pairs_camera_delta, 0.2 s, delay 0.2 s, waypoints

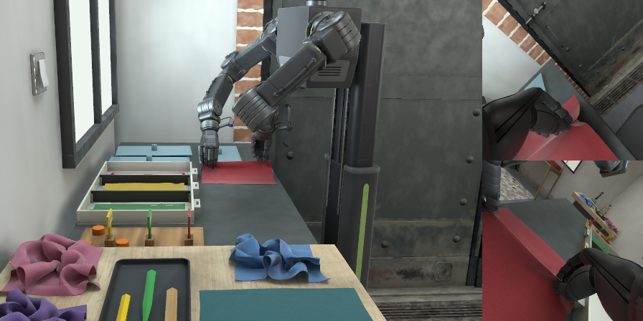R -95 13 1788, -3 97 24, 8 24 -97, 0, tips 14 33 103, 17 48 104, 4 41 106, -10 40 102, -23 42 92. L 82 -7 1800, -3 97 26, 9 26 -96, 0, tips 11 -35 105, 20 -42 105, 3 -43 106, -11 -38 102, -23 -40 92. Base. Camera 501, 3 -97 -25

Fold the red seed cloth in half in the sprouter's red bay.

R: position x=+0 y=-35 z=-11 rotation rx=+0.1 ry=+0.0 rz=-0.1 thumb thumb_x=+0 thumb_y=+11 thumb_z=-4 index index_x=+0 index_y=-4 index_z=-2 middle middle_x=+0 middle_y=-7 middle_z=-3 ring ring_x=+0 ring_y=+1 ring_z=+0 little little_x=+0 little_y=-1 little_z=+0 | L: position x=+1 y=-34 z=-9 rotation rx=-0.1 ry=+0.0 rz=+0.1 thumb thumb_x=+3 thumb_y=-17 thumb_z=-6 index index_x=-3 index_y=+10 index_z=-4 middle middle_x=+1 middle_y=+6 middle_z=-3 ring ring_x=+0 ring_y=+0 ring_z=+0 little little_x=+0 little_y=+0 little_z=+0 | base forward=+0 left=+0 turn_left=+0.0
